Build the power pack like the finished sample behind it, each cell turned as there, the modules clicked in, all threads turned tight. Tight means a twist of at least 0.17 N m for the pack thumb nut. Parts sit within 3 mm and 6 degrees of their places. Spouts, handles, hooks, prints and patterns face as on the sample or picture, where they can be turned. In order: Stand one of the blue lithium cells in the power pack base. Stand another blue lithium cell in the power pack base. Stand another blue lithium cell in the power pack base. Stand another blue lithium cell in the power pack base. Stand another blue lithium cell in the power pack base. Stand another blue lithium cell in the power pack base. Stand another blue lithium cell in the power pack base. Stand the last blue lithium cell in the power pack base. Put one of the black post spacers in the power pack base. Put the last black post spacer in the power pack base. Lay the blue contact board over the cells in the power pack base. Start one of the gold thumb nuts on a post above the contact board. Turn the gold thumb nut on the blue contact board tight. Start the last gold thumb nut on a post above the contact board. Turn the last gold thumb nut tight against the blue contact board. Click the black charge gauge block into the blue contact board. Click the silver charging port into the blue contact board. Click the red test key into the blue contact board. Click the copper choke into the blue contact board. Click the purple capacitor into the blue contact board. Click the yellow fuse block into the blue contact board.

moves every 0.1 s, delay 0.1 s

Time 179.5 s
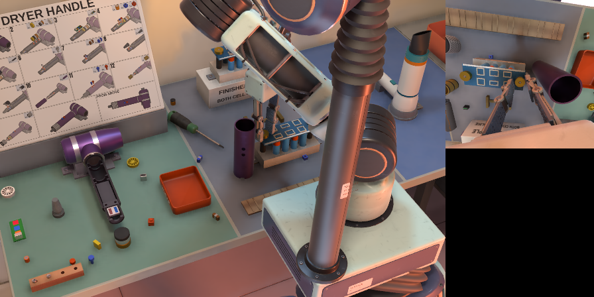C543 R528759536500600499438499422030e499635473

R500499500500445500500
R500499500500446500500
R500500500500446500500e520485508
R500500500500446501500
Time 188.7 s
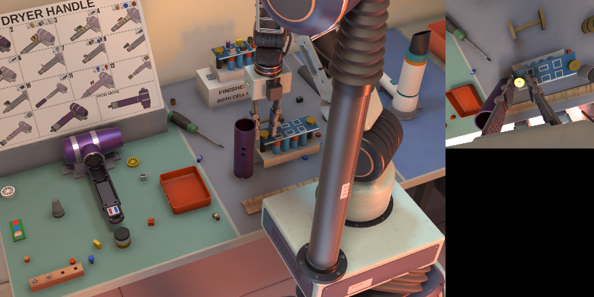C543 R528759536500600499590500544030e527618484

R500500500500449501500
R500500499500467500500
R500500500500485500500
hold
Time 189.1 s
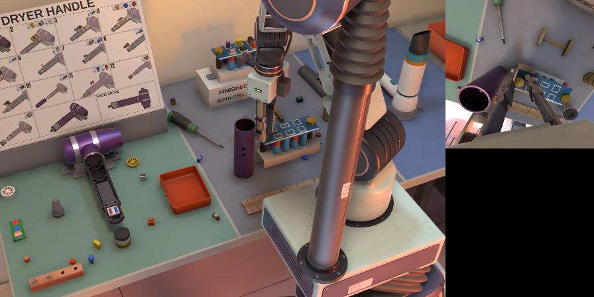C543 R527759536500600499549501587030e533616487

hold
hold
R500500500500500500470
hold
hold
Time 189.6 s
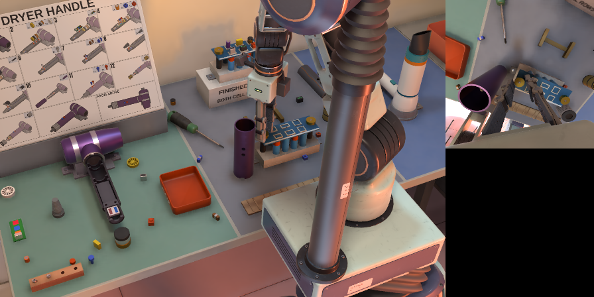C543 R527759536500600499547501588030e533616487

hold
hold
hold
hold
